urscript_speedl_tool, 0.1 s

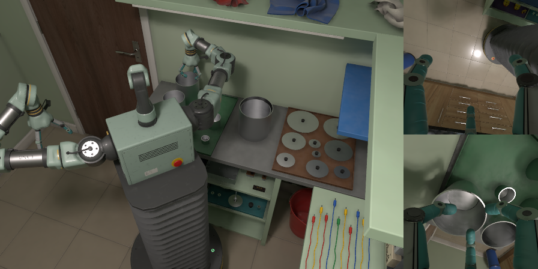R -90 1165 1521, 0 100 0, -36 0 -93, 56, tips 0 -36 137, 31 18 137, -31 18 137. L -668 1019 934, 0 100 0, 91 0 42, 142, tips 0 82 147, 71 -41 147, -71 -41 147. Base. Camera 1351, -2 74 68, 100 3 0

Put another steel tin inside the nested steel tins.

speedl(in_tool([-0.062, -0.018, 0.018, 0.00, 0.02, -0.02]), a=5) # right
rq_move(156) # right
set_thumb([0.000, 0.000, 0.000]) # right
set_index([0.000, 0.000, 0.000]) # right
set_middle([0.000, 0.000, 0.000]) # right
speedl(in_tool([0.001, -0.004, 0.002, 0.00, 0.00, 0.00]), a=5) # left
rq_move(0) # left
set_thumb([0.000, 0.000, 0.000]) # left
set_index([0.000, 0.000, 0.000]) # left
set_middle([0.000, 0.000, 0.000]) # left
set_base([0.000, 0.000, 0.00])
